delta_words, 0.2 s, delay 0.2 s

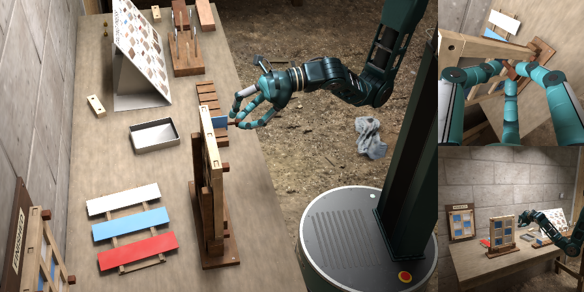R 40 865 993, -72 68 -12, 67 73 12, 20, tips 0 -24 153, 14 8 155, -13 8 155. Base. Camera 1926, -1 70 72, 100 2 0

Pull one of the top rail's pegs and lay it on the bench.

R left 19 down 95 away 33 tipright 2 close 15t500500500i488493495m513493493 B500500500
